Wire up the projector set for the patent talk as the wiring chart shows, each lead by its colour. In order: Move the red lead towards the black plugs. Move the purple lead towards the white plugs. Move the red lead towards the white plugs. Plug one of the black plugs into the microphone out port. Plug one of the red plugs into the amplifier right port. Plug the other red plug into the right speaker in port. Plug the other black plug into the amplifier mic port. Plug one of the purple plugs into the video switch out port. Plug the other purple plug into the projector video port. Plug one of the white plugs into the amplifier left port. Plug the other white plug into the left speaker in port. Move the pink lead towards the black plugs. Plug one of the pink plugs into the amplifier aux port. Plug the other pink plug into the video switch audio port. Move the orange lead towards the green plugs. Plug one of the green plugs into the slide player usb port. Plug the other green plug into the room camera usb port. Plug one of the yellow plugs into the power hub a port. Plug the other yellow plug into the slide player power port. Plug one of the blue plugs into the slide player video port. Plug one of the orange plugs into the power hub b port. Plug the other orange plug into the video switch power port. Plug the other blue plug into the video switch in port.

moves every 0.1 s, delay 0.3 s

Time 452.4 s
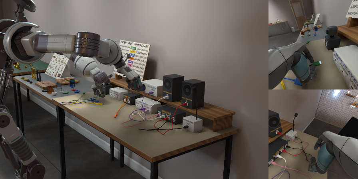C515 R502631742521597515558500418020t524530633i525586635m509554593e443549651 L434683895522592531571506430003t525460633i527429636m509444578e356583905

Lm500500501
hold
L501500501m500500502
L503500502
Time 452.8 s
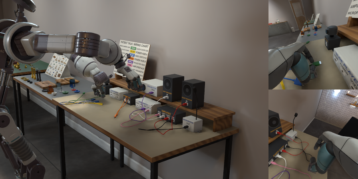C515 R502631742521597515558500418020t524530633i525586635m509554593e443549651 L434684895522592531571506430004t524461633i527430636m509443576e356583905

L506500505499501502500
L509500508498501503500
L513499511498501504500
L515500513497501504500
L517500514498501503500
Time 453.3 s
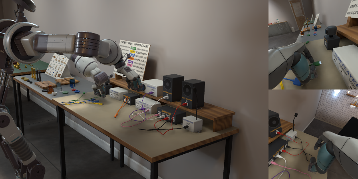C515 R502631742521597515558500418020t524530633i525586635m509554593e443549651 L436684896521593530570507429004t524461633i527430636m509443578e357583905

L517500514499501502500
L516500511499501501500t502486493i503515491
L513499510
L509500508t502486494
